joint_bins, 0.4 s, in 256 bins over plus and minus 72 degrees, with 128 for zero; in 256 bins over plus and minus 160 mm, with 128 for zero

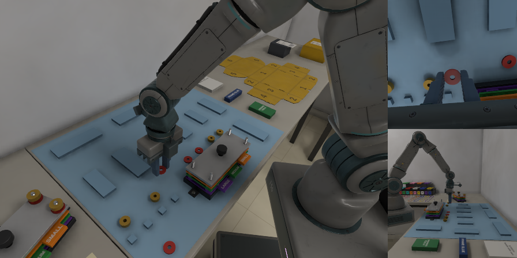R joints -7 26 -16 119 13 36 19, 490 -51 58, 0 0 -100, -60 -80 0, 26. Torso joints 470. Base. Camera 412 360 543, 0 -77 -63, -99 -7 9

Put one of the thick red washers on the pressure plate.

124 103 122 145 117 136 133 51 128 128 128 128
